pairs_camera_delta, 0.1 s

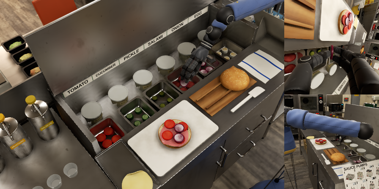R 232 -85 1530, -47 86 21, -53 -9 -85, 4, tips 0 -13 177, 15 14 178, -15 12 178. Base. Camera 1369, -7 -64 -77

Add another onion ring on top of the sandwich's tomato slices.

position x=-19 y=+35 z=-27 rotation rx=-1.5 ry=-6.1 rz=-6.5 grip=-4 thumb thumb_x=+0 thumb_y=+3 thumb_z=-1 index index_x=+0 index_y=-2 index_z=-1 middle middle_x=+0 middle_y=-1 middle_z=-1 | base forward=+0 left=+0 turn_left=+0.0
